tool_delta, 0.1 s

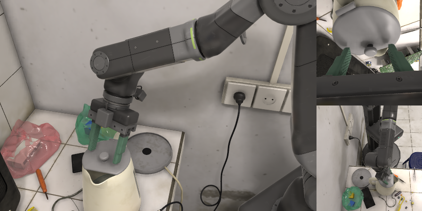R -122 554 488, -25 88 -40, 84 0 -53, 67. Camera 789, 1 64 77, 100 -2 0

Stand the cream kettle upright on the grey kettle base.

R503500507499500496500
